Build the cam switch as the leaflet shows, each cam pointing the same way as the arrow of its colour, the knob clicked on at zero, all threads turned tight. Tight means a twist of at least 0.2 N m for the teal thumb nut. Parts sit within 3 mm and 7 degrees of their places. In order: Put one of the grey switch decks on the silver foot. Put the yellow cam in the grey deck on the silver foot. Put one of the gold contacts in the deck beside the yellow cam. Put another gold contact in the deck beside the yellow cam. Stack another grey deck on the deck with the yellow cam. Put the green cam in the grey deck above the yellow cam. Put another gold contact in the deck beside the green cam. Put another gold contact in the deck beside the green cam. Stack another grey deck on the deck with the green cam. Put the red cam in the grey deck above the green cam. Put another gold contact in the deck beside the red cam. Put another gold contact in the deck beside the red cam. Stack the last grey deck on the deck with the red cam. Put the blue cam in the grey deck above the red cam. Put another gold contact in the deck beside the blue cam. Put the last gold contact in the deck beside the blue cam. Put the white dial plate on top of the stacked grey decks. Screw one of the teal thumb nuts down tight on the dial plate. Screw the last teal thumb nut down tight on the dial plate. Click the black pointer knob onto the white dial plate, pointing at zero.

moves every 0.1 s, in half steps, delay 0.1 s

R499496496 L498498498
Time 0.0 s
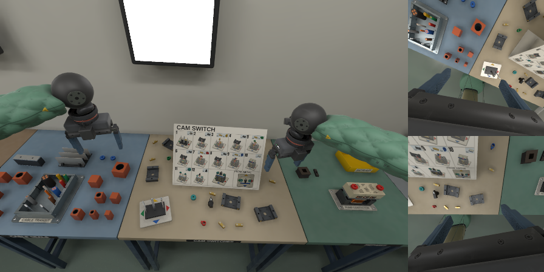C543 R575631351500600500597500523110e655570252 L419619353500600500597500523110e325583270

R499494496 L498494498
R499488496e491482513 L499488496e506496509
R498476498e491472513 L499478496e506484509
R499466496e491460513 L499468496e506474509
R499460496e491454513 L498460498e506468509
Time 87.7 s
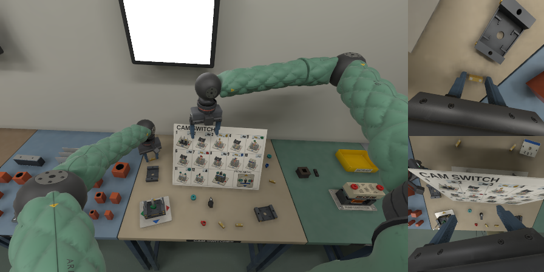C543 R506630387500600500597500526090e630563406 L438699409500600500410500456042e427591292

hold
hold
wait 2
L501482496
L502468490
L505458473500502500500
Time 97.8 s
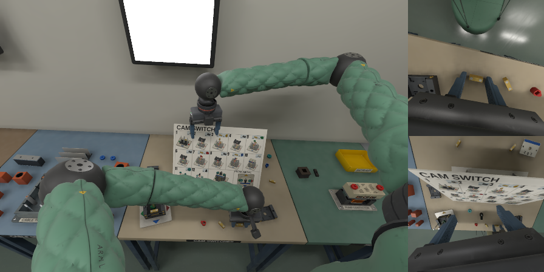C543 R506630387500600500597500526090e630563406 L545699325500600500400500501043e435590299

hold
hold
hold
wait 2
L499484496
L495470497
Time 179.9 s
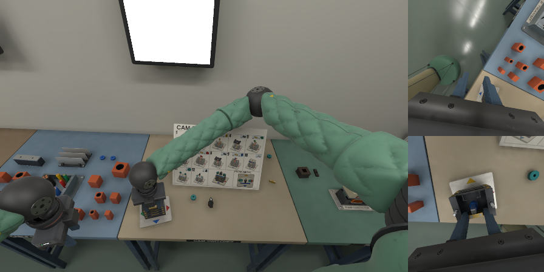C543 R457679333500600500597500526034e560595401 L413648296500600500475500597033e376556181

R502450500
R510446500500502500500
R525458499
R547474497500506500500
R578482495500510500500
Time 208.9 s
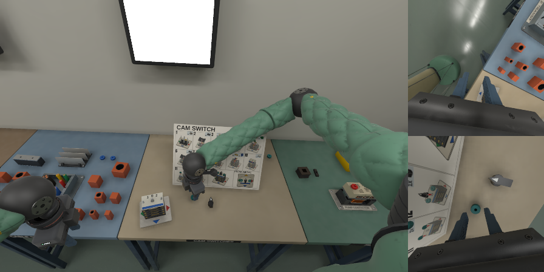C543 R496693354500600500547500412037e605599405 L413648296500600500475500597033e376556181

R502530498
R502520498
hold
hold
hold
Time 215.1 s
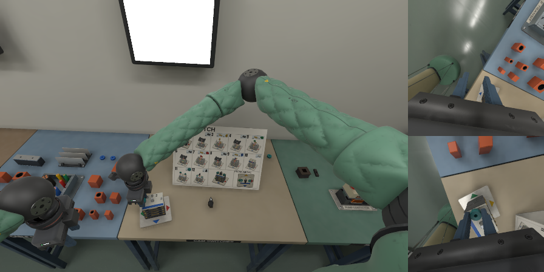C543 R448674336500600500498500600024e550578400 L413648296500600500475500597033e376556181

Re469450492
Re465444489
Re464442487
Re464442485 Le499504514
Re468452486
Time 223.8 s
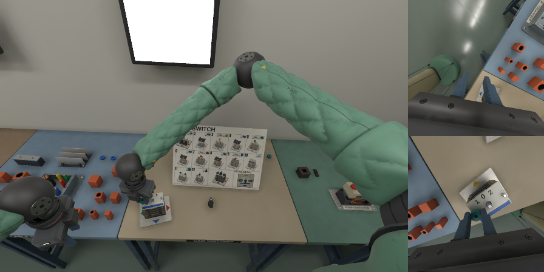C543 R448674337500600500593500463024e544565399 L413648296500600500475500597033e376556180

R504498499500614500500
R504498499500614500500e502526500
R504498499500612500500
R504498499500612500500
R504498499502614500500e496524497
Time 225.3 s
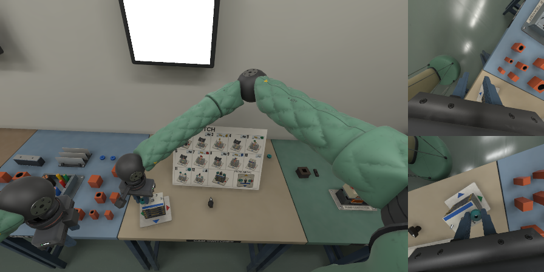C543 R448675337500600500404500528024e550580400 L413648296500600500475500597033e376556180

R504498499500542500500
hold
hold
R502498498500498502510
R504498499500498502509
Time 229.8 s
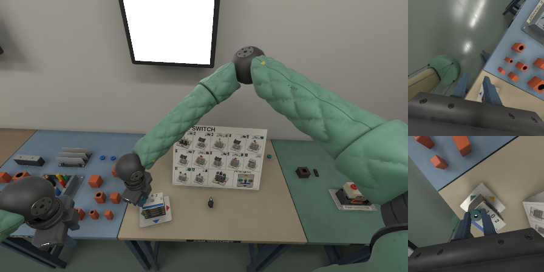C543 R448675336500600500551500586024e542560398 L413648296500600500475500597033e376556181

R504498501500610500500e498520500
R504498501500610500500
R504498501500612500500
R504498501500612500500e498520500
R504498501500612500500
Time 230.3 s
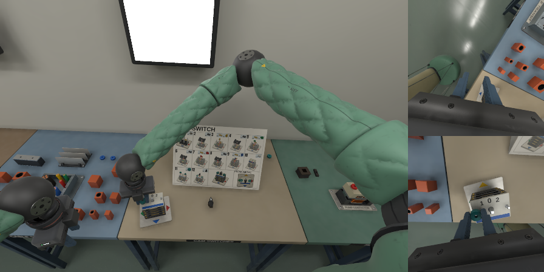C543 R448675336500600500600500504024e543563399 L413648296500600500475500597033e376556181

R504498501500614500500
R504498501500614500500
R504498499500610500500e495522497
R504500499500612500500
R504498499500612500500
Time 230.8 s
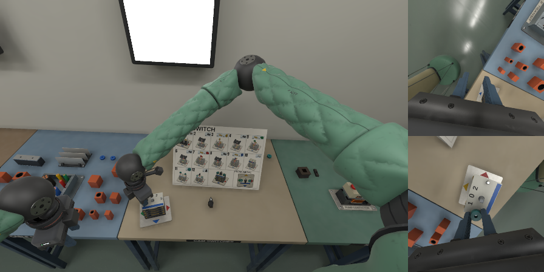C543 R448675337500600500557500418024e545567399 L413648296500600500475500597033e376556181

R504498499500614500500e496524497
R504498499500614500500
R504498499500612500500
R504500499500614500500e498528498
R504500499500616500500
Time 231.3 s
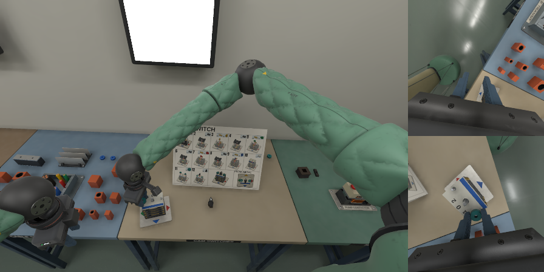C543 R448675337500600500460500408024e547572400 L413648296500600500475500597033e376556181

R504500499500616500500
R504498499500616500500e502530498
R504498499500616500500
R504500499500618500500e502526498
R504500499500616500500
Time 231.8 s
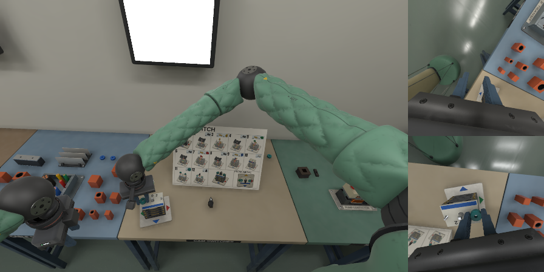C543 R448675337500600500401500489024e549578400 L413648296500600500475500597033e376556181

R504500499500614502500
R504500499500580502500
R504498499500536500500e495510497
hold
hold
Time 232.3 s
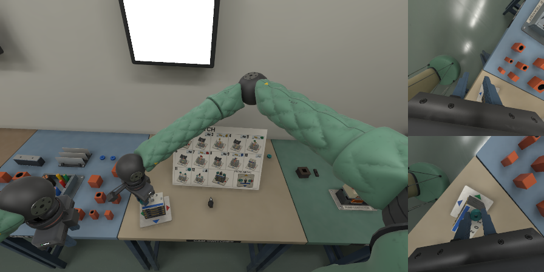C543 R448675337500600500416500554024e550581400 L413648296500600500475500597033e376556181

R504498499500498500510
R504498499500498500509
hold
hold
R502498500500498500500
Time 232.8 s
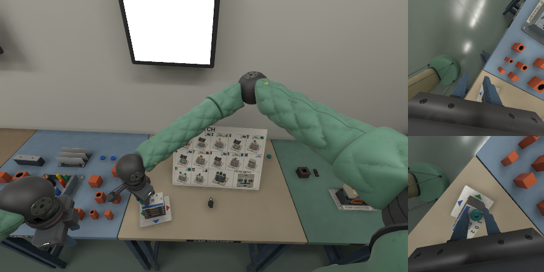C543 R448675336500600500415500553033e550581400 L413648296500600500475500597033e376556181

R502498500500462500500
R502498500500416500500
R502496498500390500500e484480497
R502496498500382500500
R502494500500382500500
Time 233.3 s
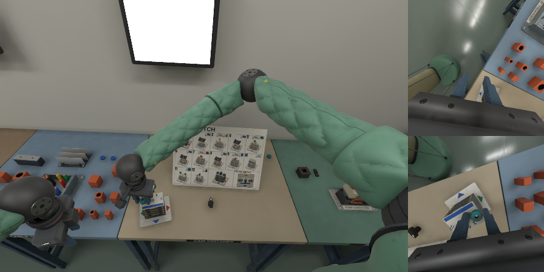C543 R448675336500600500401500487033e549577400 L413648296500600500475500597033e376556180

R504498501500380500500e485486495
R502496500500384500500
R502496498500384500500e485486495
R504498499500386500500e485484495
R502496500500386500500
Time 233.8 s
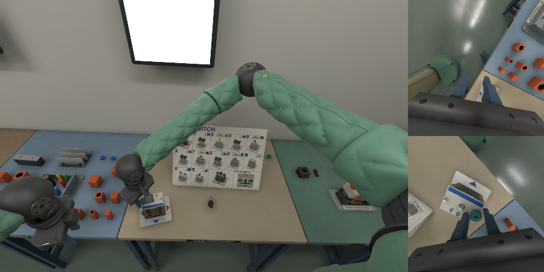C543 R448675336500600500463501407033e546571399 L413648296500600500475500597033e376556181

R502498500500388500500
R504498499498386500500e489492496
R504496501498390500500
R504496501500386500500
R502498498500388500500e487490495
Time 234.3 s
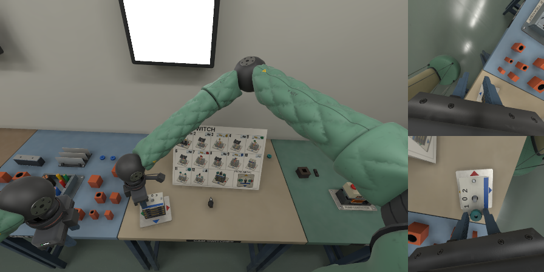C543 R448675337500600500559500419033e545567399 L413648296500600500475500597033e376556181

R502498498500390500500
R502496498500388500500e489490496
R504496501500388500500
R504498501500388500500e487494493
R504500501498386500500
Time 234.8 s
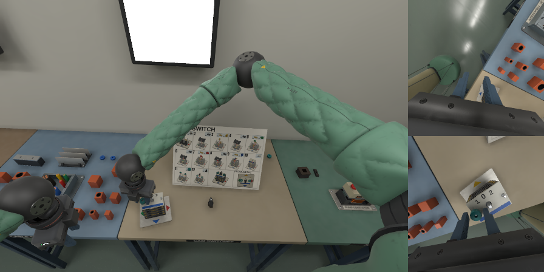C543 R448675337500600501600500507033e543563398 L413648296500600500475500597033e376556181

R502496498498390500500
R502498498500388500500e485496493
R502496500500390500500
R502496500500386500500
R504498499500388500500e485496493
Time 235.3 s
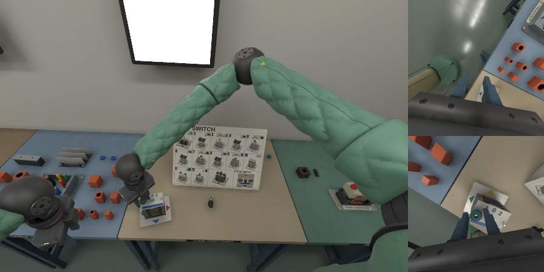C543 R448675337500600500548500588033e542560398 L413648296500600500475500597033e376556181

R504498499500388500500
R504496501500392500487
R504498501500428500500
R502496500500470502500
hold
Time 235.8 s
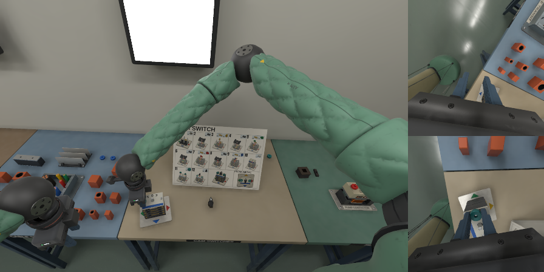C543 R448675337500600500478500598024e541558397 L413648296500600500475500597033e376555181

R502498498500506500500
R502500498500542500500e493512496
R502502498500582500500
R502502500500608500500
R502502500500614500500e496522499
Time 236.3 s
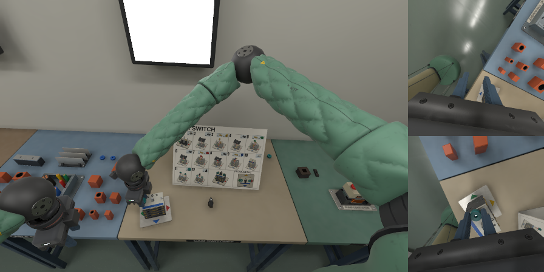C543 R448675336500600500526500597024e541560398 L413648296500600500475500597033e376556180

R502502500500612500500
R502502500500614500500
R502502500500612500500e498524500
R504502501500616500500
R504502501500614500500
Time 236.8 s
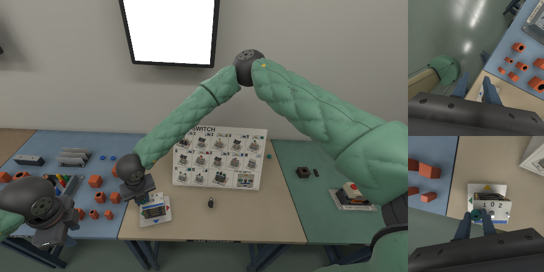C543 R448675336500600500595500530024e543563398 L413648296500600500475500597033e376556181

R504502501500612500500e500524500
R504502501500616500500
R504502501500612500500e495522497
R504502501500612500500
R504502501500614500500
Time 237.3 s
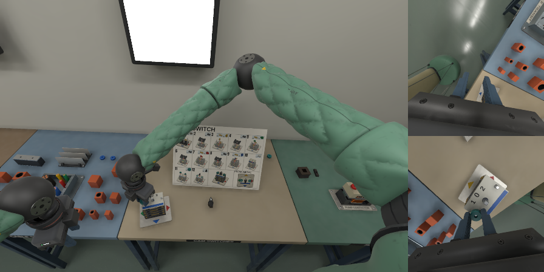C543 R448675336500600500577500436024e544566399 L413648296500600500475500597033e376556181

R504502501500614500500
R504502501500614500500e496524497
R504502501500614500500
R504502499500618500500
R504502499500618500500
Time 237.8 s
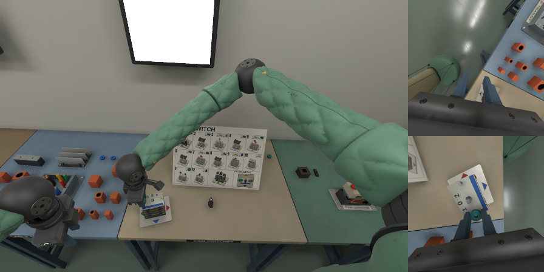C543 R448675337500600500486500401024e546571399 L413648296500600500475500597033e376556181

R504502499500620500500e500530498
R504502499500618500500
R504502499500618500500e500526498
R504502499500620500500
R504502499500620500500
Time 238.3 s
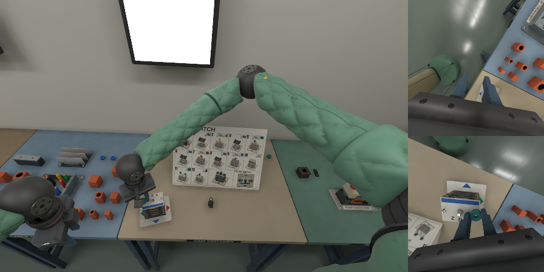C543 R448675337500600500407500464024e548576400 L413648296500600500475500597033e376556181

R504502499500618500500e501534496
R504502499500620500500
R504502499500608500500
R502502498500570500500e500522498
hold
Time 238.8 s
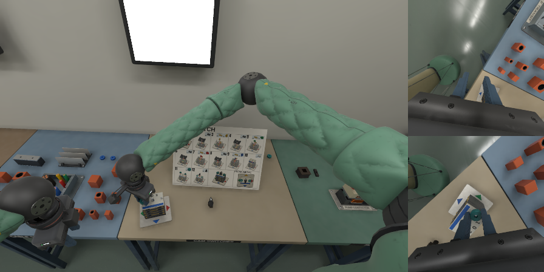C543 R448675337500600500414500551024e550582400 L413648296500600500475500597033e376556181

hold
hold
R502502498500500500510
R502502498500500502508
hold
hold
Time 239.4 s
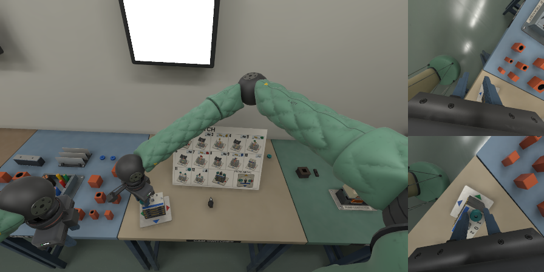C543 R448676336500600500415500553032e550582400 L413648296500600500475500597033e376556180

R504496501500490500500
R506494501500450500500
R504492499500408500500e486482497
R504494499500386500500e484478497
R502496498500380500500
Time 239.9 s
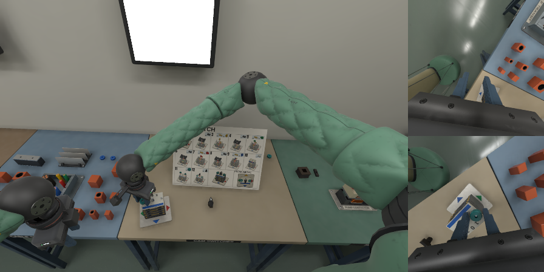C543 R448675336500600500401500511032e549578400 L413648296500600500475500597033e376556180

R502498500500382500500e483486495
R502498500500382500500
R502496500500384500500e483482495
R504496499500382500500
R504496499500382500500
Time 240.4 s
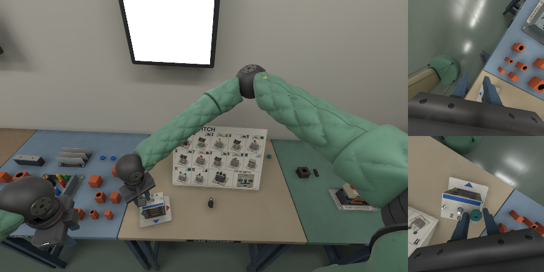C543 R448675337501600500441500419032e547573400 L413648296500600500475500597033e376556181

R504498501500386502500e487486495
R502498500500388502500
R502496500500388500500
R504496499500388500500
R504496501500386500500e483490493
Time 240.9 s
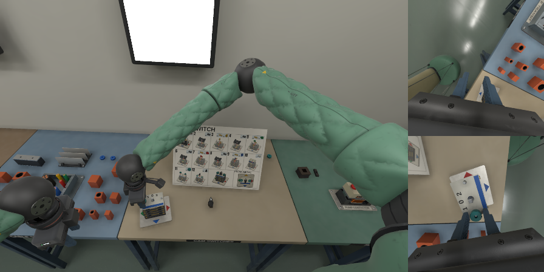C543 R448675337500600500538500407032e545568399 L413648296500600500475500597033e376556181

R504498499500388500500
R502496498500388500500
R502498498500386500500e483492493
R502498500500388500500
R502496500500388500500
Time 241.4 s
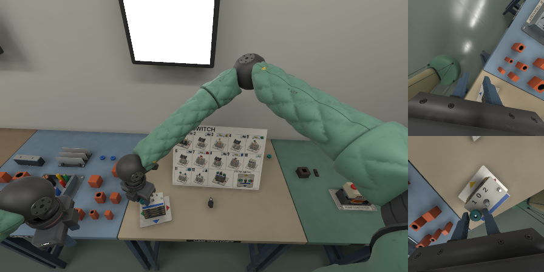C543 R448675336500600500598500482032e543564398 L413648296500600500475500597033e376556181

R504498501500386500500
R504498501500390500500e487494493 Le500508512
R504498499500388500500
R502496498500390500500
R502496498500386500500e485498493
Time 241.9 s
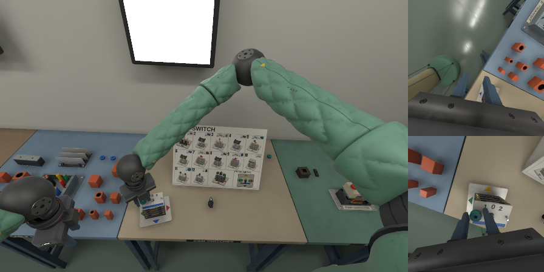C543 R448675336500600500568500573032e542561398 L413648296500600500475500597033e376556180

R504498501500386500500
R504498501500390500500
R504498501500400500488e485498493
R502496498500442500500
hold
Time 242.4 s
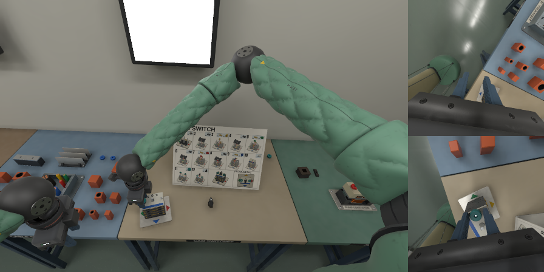C543 R448675337500600500481500598032e540557397 L413648296500600500475500597033e376555181

hold
hold
hold
R504500501500514500500
R504502499500556500500
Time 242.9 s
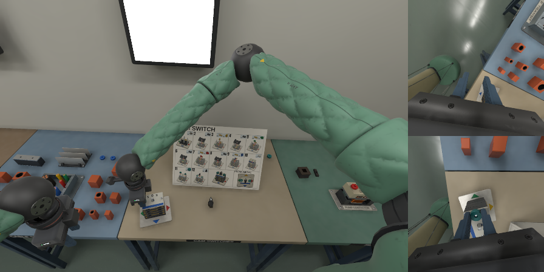C543 R448675336500600500480500598024e541558397 L413648296500600500475500597033e376555181

R504504499500594500500
R504506499500612500500e498526500
R504506499500616500500
R504506499500618500500
R504506499500616500500e496526499
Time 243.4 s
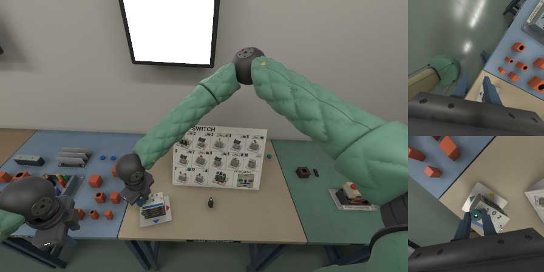C543 R448675337500600500567500575024e542561398 L413648296500600500475500597033e376556181

R504506499500618500500
R504506499500616500500
R504506499500616500500e498524500
R504506499500618500500
R504506499500616500500
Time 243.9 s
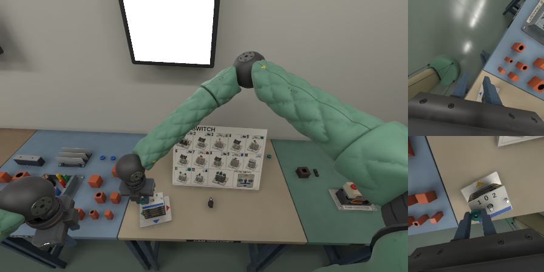C543 R448675337500600500598500482024e543564398 L413648296500600500475500597033e376556181

R504506499500618500500
R504506499500616500500e502530500
R504506499500616502500
R504506499500618502500e498528498
R504506499500612500500
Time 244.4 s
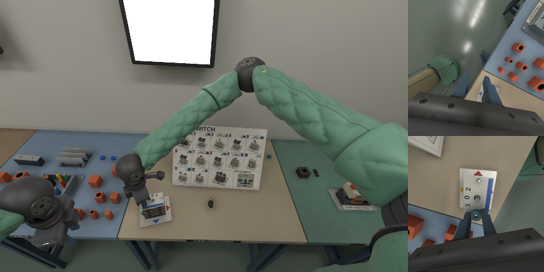C543 R448675337500600500534500406024e545569399 L413648296500600500475500597033e376556181

R504506499500596500500
R504506499500584500500
R504506499500576500500e496520497
R504506499500576500500
R504506499500578500500
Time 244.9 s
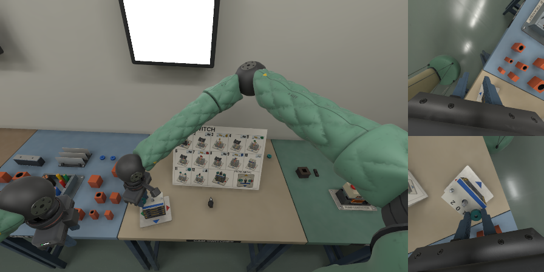C543 R448675337500600500462500407024e547572400 L413648296500600500475500597033e376556181

R504504499500568500500
R504504499500542500500
hold
hold
R504502499498504500510
